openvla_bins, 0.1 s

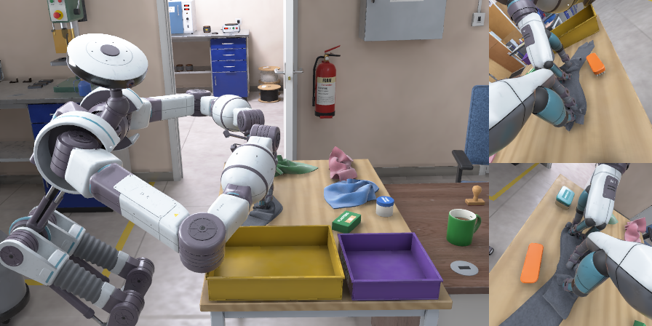R 63 128 1631, -2 99 12, 21 -12 97, 29, tips 21 32 153, 29 81 155, 6 84 155. L 51 88 1766, 3 93 37, -35 -33 87, 0, tips 19 -46 153, 32 -61 154, 6 -64 154. Base. Camera 757, -3 -93 -37

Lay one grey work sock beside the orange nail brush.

128 126 128 128 128 128 66 128 128 128 128 128 128 128 128 128 128 128 128 128 128 128 0 128 128 128 128 128 128 128 128 128 128 128 128
